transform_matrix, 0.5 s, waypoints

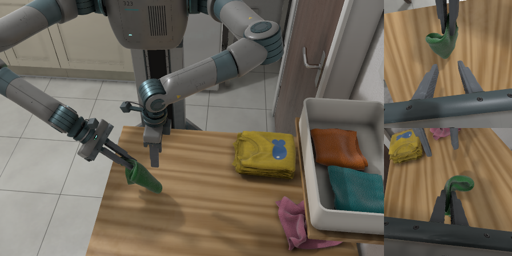R 602 -28 154, 13 72 -68, 90 -38 -24, 11. L 623 62 220, 0 -5 -100, -100 7 0, 49. Base. Camera 1388 198 1184, -68 -2 -74, -2 100 -1
right matrix: 0.426 0.896 0.127 0.602 0.578 -0.378 0.724 -0.028 0.696 -0.235 -0.678 0.154; gripper: 0.011
left matrix: -0.068 -0.998 -0.001 0.623 -0.996 0.068 -0.052 0.062 0.052 -0.002 -0.999 0.220; gripper: 0.049
base: 0.000 0.000 0.000

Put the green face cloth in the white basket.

right matrix: 0.146 0.988 0.045 0.610 0.810 -0.145 0.569 -0.029 0.568 -0.046 -0.821 0.154; gripper: 0.006
